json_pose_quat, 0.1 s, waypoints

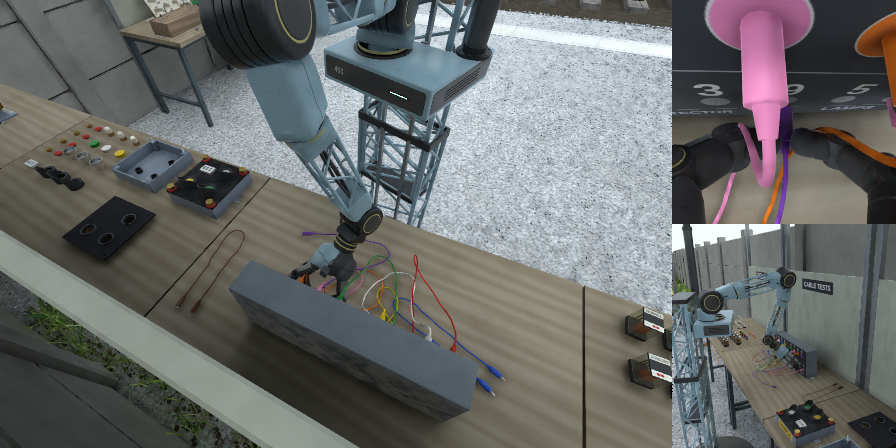R 578 232 66, 63 -1 -77, 19 -97 17, 6, tips 0 -14 159, 30 94 176, 0 15 161, -30 95 176. Camera 781 546 855, -43 -45 -78, -70 71 -3
{"arm": {"position": [0.578, 0.232, 0.066], "rotation": [0.050, 0.934, 0.120, 0.332], "gripper": 0.006, "thumb": [0.000, -0.014, 0.159], "index": [0.030, 0.094, 0.176], "middle": [0.000, 0.015, 0.161], "ring": [-0.030, 0.095, 0.176]}}

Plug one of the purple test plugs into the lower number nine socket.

{"arm": {"position": [0.584, 0.231, 0.066], "rotation": [0.053, 0.933, 0.116, 0.336], "gripper": 0.000, "thumb": [0.000, -0.015, 0.156], "index": [0.030, 0.116, 0.164], "middle": [0.000, 0.011, 0.157], "ring": [-0.030, 0.116, 0.164]}}
